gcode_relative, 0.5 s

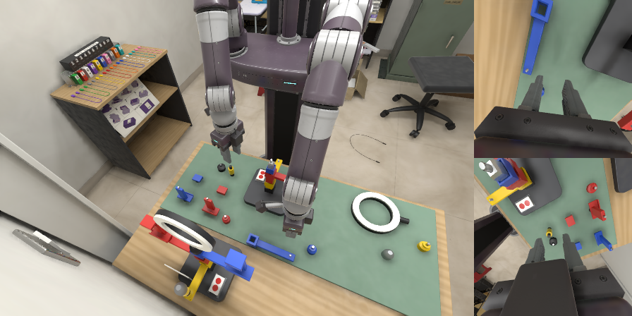R 418 -35 202, 0 1 -100, 96 -29 0, 36. L 539 207 100, -1 1 -100, -99 -16 1, 37. Base. Camera 809 227 765, -53 -33 -78, -41 90 -11

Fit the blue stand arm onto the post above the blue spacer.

T1 G91 G1 X15.3 Y-120.6 Z-4.2 A-0.1 B0.0 C-18.4 S36.1
T2 G91 G1 X51.9 Y-57.3 Z-39.1 A0.1 B0.1 C-7.3 S36.9
